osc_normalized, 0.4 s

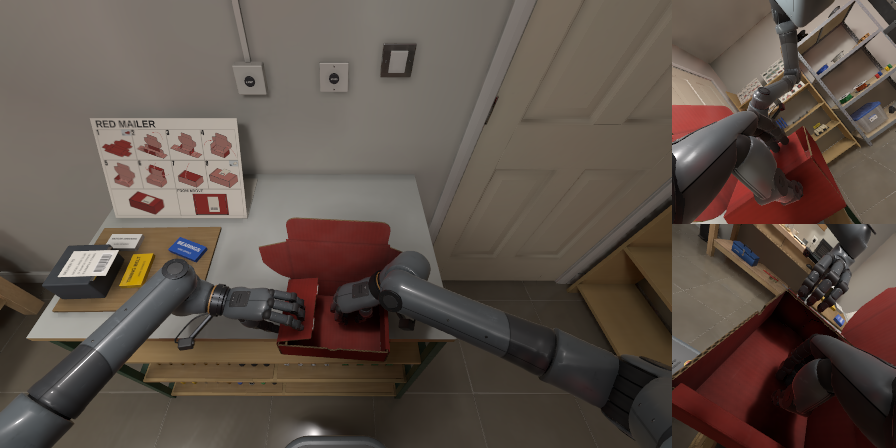R 414 -39 819, 0 -1 -100, 7 100 -1, 15, tips 17 32 124, 25 63 125, 6 63 124, -14 62 121. L 372 107 885, -5 -64 -77, 5 76 -64, 56, tips 17 -10 124, 27 -84 124, 6 -82 124, -16 -83 121. Base. Head 0 50. Camera 124 0 1517, 65 0 -76, 0 -100 0

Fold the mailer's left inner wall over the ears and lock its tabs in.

[0.000, 0.000, 0.000, 0.000, 0.000, 0.000, 0.64, 0.000, 0.000, 0.000, 0.000, 0.000, 0.000, 0.000, 0.000, 0.000, 0.000, 0.000, 0.000, -0.003, -0.027, -0.086, 0.341, -0.031, -0.001, -0.11, 0.000, -0.024, 0.000, 0.001, 0.014, 0.000, 0.000, 0.003, -0.004, 0.001, 0.030, 0.000, 0.000, 0.000, 0.000, 0.000, 0.000]
